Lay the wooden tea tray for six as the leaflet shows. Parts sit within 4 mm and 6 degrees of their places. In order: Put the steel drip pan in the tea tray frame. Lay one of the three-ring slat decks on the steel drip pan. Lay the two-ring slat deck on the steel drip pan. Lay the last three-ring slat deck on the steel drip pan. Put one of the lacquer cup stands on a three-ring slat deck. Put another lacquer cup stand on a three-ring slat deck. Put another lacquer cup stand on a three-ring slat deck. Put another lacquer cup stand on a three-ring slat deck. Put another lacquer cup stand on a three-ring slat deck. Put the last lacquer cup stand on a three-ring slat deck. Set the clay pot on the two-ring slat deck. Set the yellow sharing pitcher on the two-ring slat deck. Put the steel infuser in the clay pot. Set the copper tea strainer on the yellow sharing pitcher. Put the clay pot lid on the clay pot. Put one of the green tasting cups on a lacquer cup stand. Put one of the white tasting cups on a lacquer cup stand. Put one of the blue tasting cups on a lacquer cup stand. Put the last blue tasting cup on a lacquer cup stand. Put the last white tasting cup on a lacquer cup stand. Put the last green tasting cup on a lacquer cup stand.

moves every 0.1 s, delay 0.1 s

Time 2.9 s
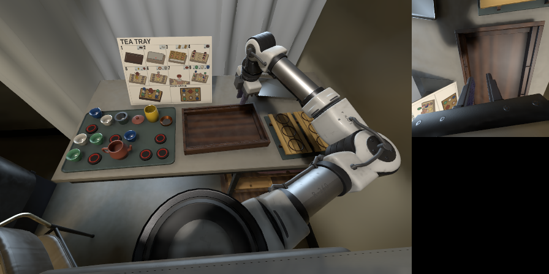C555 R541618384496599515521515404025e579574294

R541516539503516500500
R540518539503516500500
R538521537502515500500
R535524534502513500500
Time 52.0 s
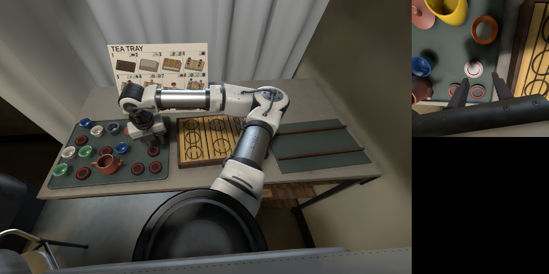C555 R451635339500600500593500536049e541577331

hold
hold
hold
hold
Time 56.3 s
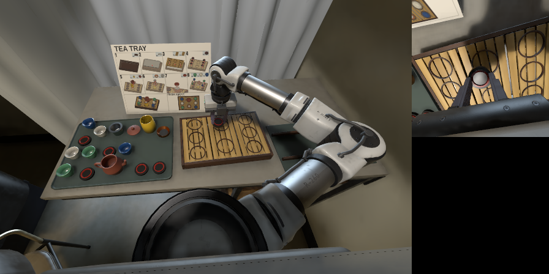C555 R516630364500600500600500507036e576574298

R552505520500507500500e507503487
R550507519500507499500
R545507518501506499500
R534508514501504499500
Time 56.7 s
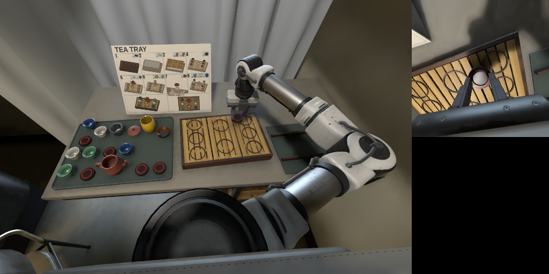C555 R539634373500600500600500497036e579576292

R521506509500503500500
R509503504
hold
hold
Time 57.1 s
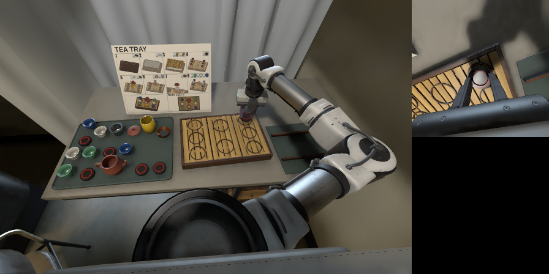C555 R545636375500600500600500494036e579576292

R499505500
R499509500
R499511500
R500509500
hold
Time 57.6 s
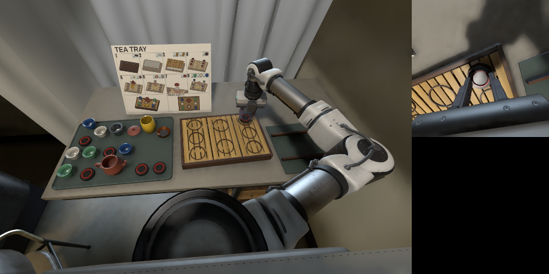C555 R545638375500600500600500494036e579578292

R500502500500500500510
R500501500500500500509
hold
hold
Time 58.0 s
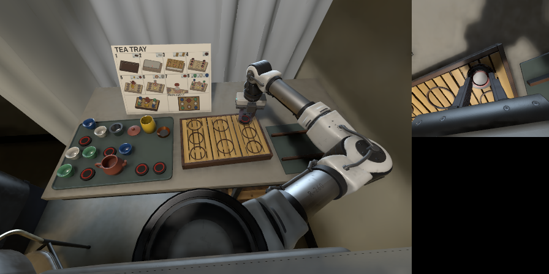C555 R545640375500600500600500494037e579578292

hold
hold
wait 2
R500494500
R497487499
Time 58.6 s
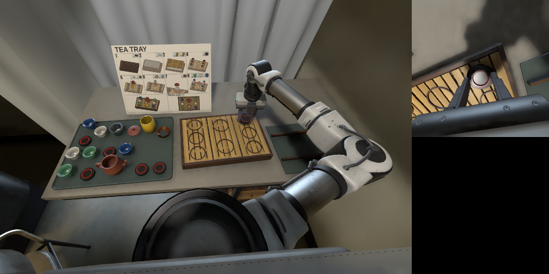C555 R545640375500600500600500494045e579578292

R483481498501499500500
R467480495500497500503
R453483494500496500500
R446487493500496500500
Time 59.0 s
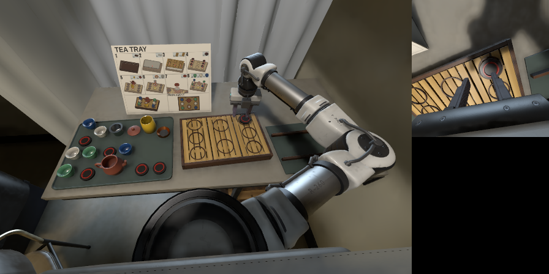C555 R536632374500600500600500497045e579575293

R443491492500496500500e487499522
R442493491500496500500
R442494492500496500500
R442495492500496500500
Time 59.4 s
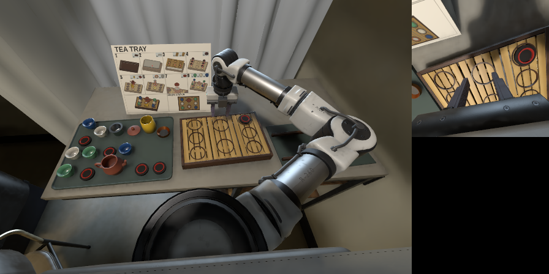C555 R512628371500600500600500502048e573573302

R442496492500496501500
R442497492500496501500
R441497492500495500500
R441498492500495500500
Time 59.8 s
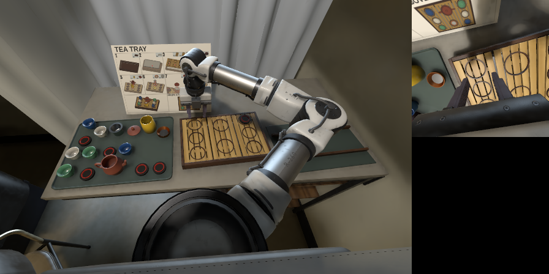C555 R485626367500600500600500509048e560571317

R442499492499496501500e463503530
R442500492499496501500
R441500492500496501500
R442500492501496500500
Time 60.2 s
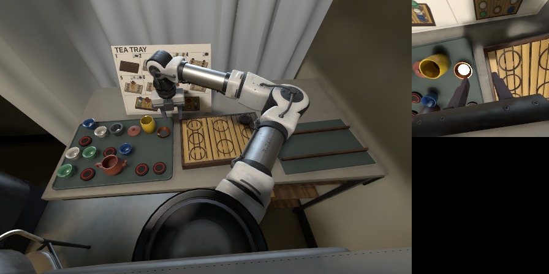C555 R464627365500600500599500514048e549572327

R442500492500496500500
R442501492500496500500
R441502492500496501500
R441502492500496501500
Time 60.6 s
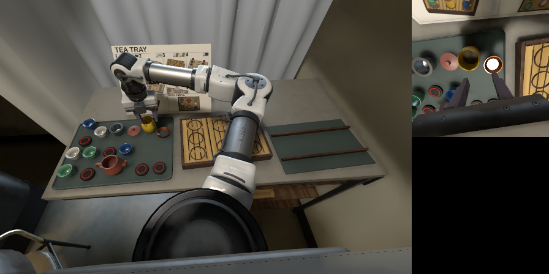C555 R440627361501600500598499520048e529571336

R442503492500496501500
R442503492500496500500
R442504492501495500500e445505504
R442505492501495501500
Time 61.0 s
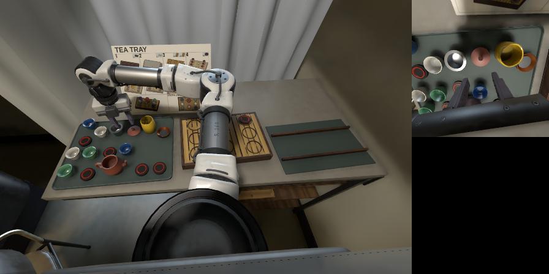C555 R416628358501600500597500525048e508570341

R442507492500496501500
R442506492500496501500
R443510491500496500500
R444513492500496500500
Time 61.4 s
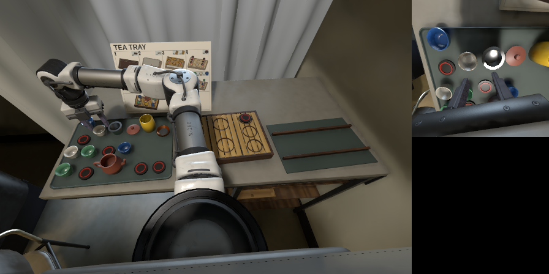C555 R389629355500600500595500532048e478571339

R446517493500496501500
R452520494501497501500
R468520496501498501500
R483517499
